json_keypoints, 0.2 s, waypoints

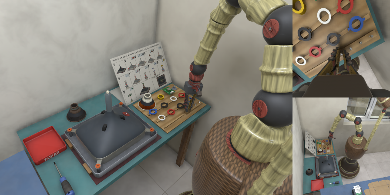R 403 -279 37, 1 0 -100, -65 -76 -1, 11. Base. Camera 81 609 834, 45 -63 -63, -79 -61 5
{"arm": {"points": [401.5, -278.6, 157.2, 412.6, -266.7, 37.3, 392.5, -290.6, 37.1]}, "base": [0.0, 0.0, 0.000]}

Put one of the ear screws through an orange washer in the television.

{"arm": {"points": [402.0, -279.1, 157.4, 409.5, -271.5, 37.4, 396.6, -286.7, 37.3]}, "base": [0.2, 0.0, 0.000]}
